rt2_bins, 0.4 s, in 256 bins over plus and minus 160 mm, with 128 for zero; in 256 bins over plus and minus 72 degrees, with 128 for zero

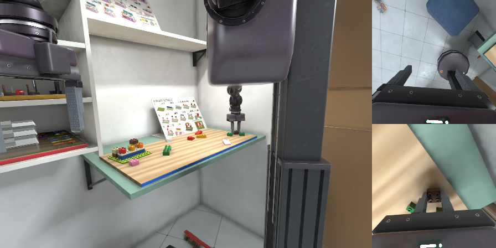R 1 -672 34, -1 0 -100, -93 -37 0, 31. L 347 350 260, 0 0 -100, 0 -100 0, 110. Base. Camera 100 560 308, 19 -97 -17, -98 -19 -4

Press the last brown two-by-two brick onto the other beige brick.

0 132 131 149 128 127 129 254 128 128 128 128 128 128 0 128 128 128
